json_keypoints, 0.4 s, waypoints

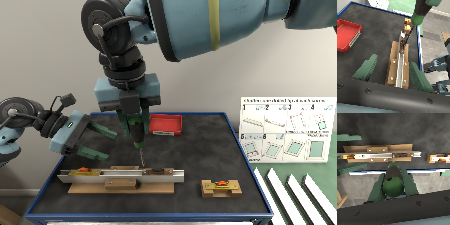R 372 74 237, -1 -1 -100, 20 -98 1, 33. L 405 174 141, 1 -83 -56, -100 0 -2, 70. Base. Head 0 38. Camera 120 0 481, 79 0 -61, 0 -100 0
{"right": {"points": [373.2, 75.0, 356.9, 366.8, 99.6, 236.7, 377.6, 47.8, 237.1]}, "left": {"points": [403.4, 273.7, 208.8, 359.7, 174.3, 140.7, 449.5, 174.5, 142.2]}, "base": [0.0, 0.0, 0.000], "head": [0.001, 0.661]}

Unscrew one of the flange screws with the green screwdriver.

{"right": {"points": [373.1, 74.6, 357.8, 379.0, 81.9, 237.6, 364.6, 66.1, 237.9]}, "left": {"points": [403.4, 273.5, 209.1, 359.8, 174.1, 141.0, 449.6, 174.3, 142.5]}, "base": [-0.3, 0.3, 0.000], "head": [-0.005, 0.669]}
